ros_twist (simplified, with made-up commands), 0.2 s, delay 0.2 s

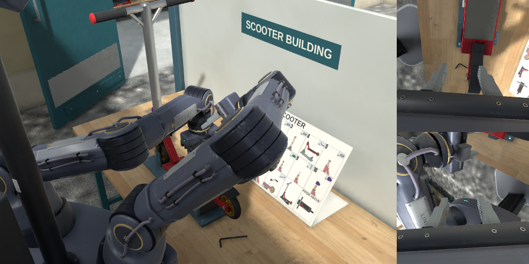R 367 -224 1160, -1 71 -70, -17 -69 -70, 50. L 458 -134 980, 0 1 -100, 87 -50 0, 54. Base. Camera -408 -602 1723, 74 40 -54, 45 -89 -5

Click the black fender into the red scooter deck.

finished: true
